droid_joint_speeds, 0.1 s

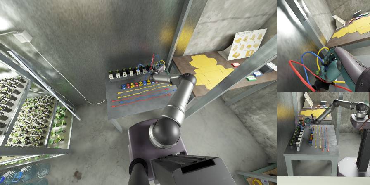R joints 44 92 50 72 4 -64 20, 761 -244 126, 94 -4 -33, 0 -99 13, 10, tips 18 29 107, 18 64 108, 6 44 71, -10 41 63, -21 39 56. Torso joints 744. Base. Head -12 58. Camera 10 137 855, 52 -11 -85, -21 -98 0

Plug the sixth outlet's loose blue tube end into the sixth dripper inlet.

[0.00, 0.00, 0.00, 0.00, 0.00, 0.00, 0.00, 0.91, 0.000, 0.000, 0.000, -0.001, -0.010, -0.001, 0.000, 0.000, 0.000, 0.000, 0.000, 0.000, 0.000, 0.000, 0.000, 0.000, 0.000, 0.000, 0.00, 0.00, 0.00]
